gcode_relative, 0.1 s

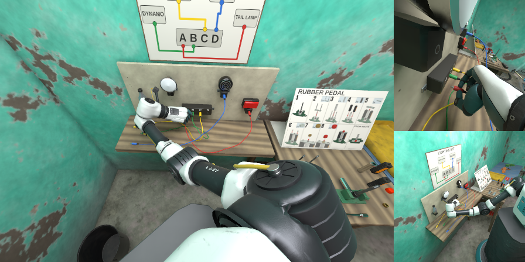R 522 -381 83, 10 -45 -88, -68 -68 27, 0, tips 16 35 106, 19 55 109, 7 46 63, -10 44 56, -23 42 51. Base. Head -41 48. Camera 71 -54 639, 48 -43 -76, -65 -76 3

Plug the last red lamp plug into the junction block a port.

G91 G1 X2.4 Y-2.4 Z-0.5 A0.0 B0.0 C0.8 S0.3
